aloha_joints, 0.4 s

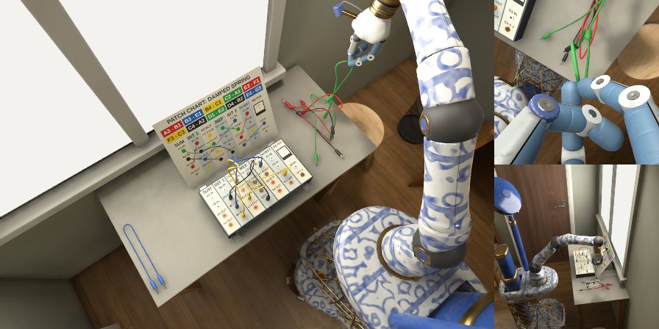R joints 6 34 -28 52 24 102 64, 557 -131 349, 0 18 -98, 0 -98 -18, 11, tips 0 28 102, 2 7 144, -4 -3 144. Torso joints 460. Base. Camera 263 434 995, 30 -22 -93, -58 -82 1
[0.100, 0.593, -0.483, 0.902, 0.427, 1.779, 1.118, 0.08, 0.000, 0.028, 0.102, 0.002, 0.007, 0.144, -0.004, -0.003, 0.144, 0.460, 0.000, 0.000, 0.000]

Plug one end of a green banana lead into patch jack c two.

[0.000, 0.529, -0.478, 0.970, 0.400, 1.758, 1.201, 0.06, 0.000, 0.028, 0.102, 0.004, 0.002, 0.144, -0.003, 0.003, 0.144, 0.460, 0.000, 0.000, 0.000]
